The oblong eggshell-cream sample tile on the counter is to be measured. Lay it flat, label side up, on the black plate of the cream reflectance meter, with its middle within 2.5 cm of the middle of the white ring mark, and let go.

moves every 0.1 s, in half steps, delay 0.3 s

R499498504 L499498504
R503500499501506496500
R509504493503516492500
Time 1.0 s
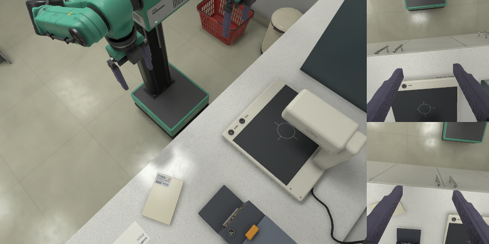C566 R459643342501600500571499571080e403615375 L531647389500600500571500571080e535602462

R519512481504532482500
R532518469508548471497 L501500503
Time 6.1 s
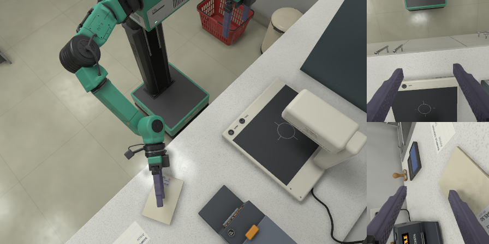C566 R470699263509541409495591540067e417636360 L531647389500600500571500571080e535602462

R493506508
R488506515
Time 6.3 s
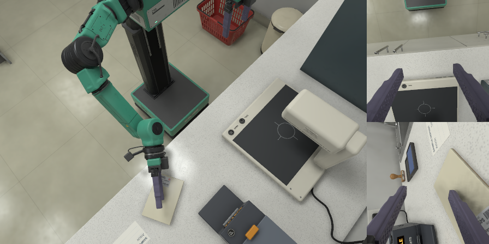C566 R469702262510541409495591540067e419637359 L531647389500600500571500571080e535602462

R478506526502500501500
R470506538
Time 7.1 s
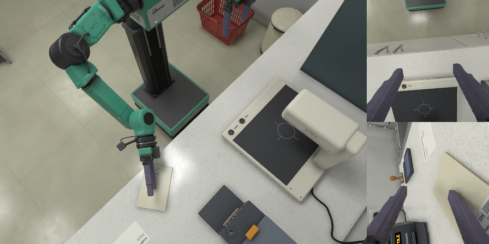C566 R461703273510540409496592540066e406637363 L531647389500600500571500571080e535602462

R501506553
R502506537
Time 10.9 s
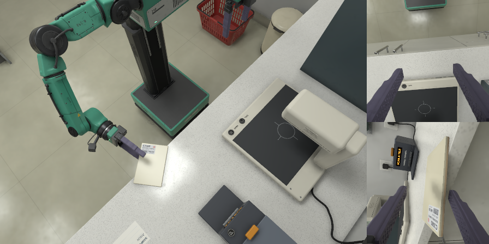C566 R453710302580522444476597503067e391637374 L531647389500600500571500571080e535602462

hold
R499498504500500500460
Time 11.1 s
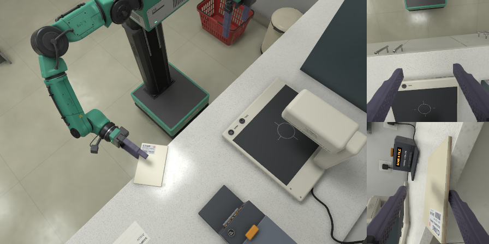C566 R455710300580522443476597503067e391638373 L531647389500600500571500571080e535602462

R499498504500500500460
R501498504498500499460
R501496503498500499460
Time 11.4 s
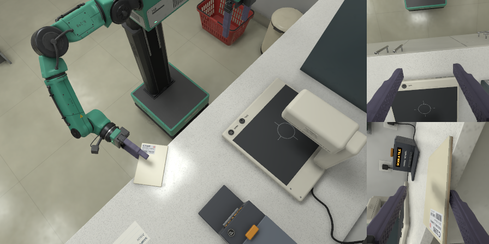C566 R455710300580522443476597503067e391638373 L531647389500600500571500571080e535602462

R499496502500500500473
hold
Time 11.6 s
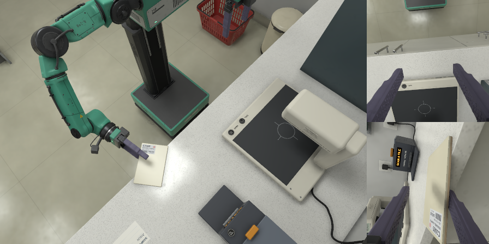C566 R455710300580522443476597504043e391638373 L531647389500600500571500571080e535602462

hold
hold
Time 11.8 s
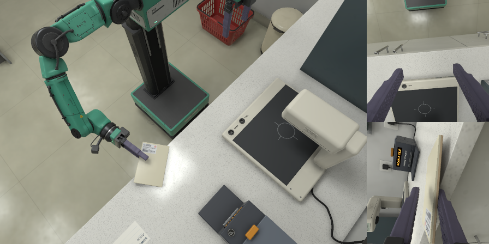C566 R455710300580521443476597503027e391638373 L531647389500600500571500571080e535602462

hold
hold
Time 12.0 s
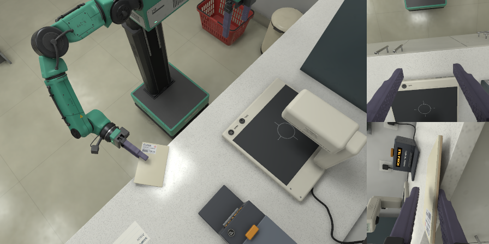C566 R455710300580522443476597503027e391638373 L531647389500600500571500571080e535602462

R501496504
R502484505
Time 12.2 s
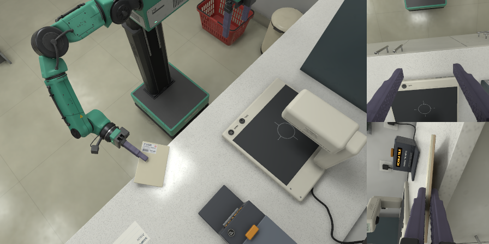C566 R455710300580521443476597503007e391638373 L531647389500600500571500571080e535602462

R505466504
R521446505
R537434509
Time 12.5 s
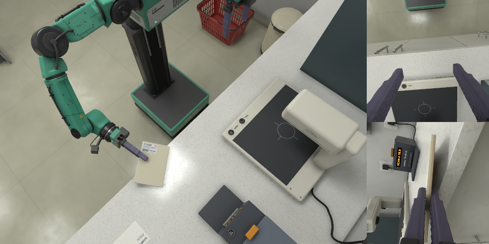C566 R455710300580522443476597503007e391638373 L531647389500600500571500571080e535602462

R544448509
R540470507
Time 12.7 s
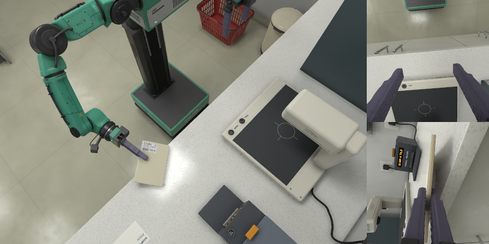C566 R456707300579522443476597503007e391635374 L531647389500600500571500571080e535602462

R522486503
R505494504
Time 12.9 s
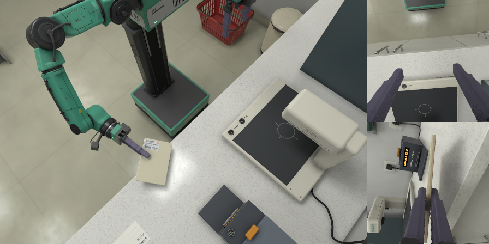C566 R459700301579522443476597504007e391630375 L531647389500600500571500571080e535602462

hold
hold
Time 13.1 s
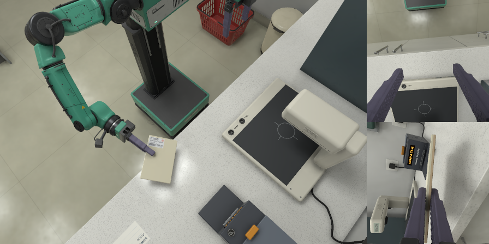C566 R464697301579522443476597503007e391629376 L532647389500600500571500571080e535602462

hold
hold
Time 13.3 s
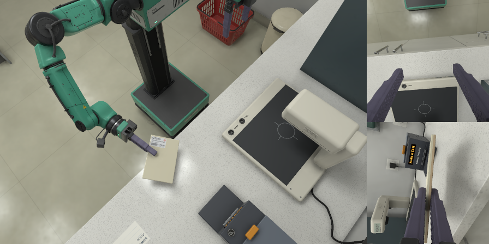C566 R465696301580522443476597503007e391629376 L531647389500600500571500571080e535602462

R511494510 L501496504
R525492519 L499492504
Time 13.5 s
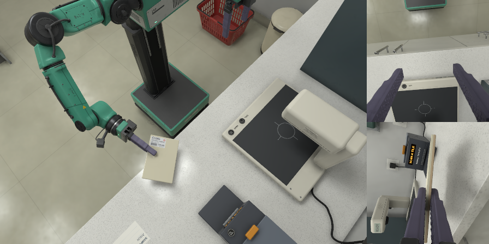C566 R465696301580522443476597503007e391628376 L531647389500600500571500571080e535602462

R547488535 L499488504
R565486550 L501484504
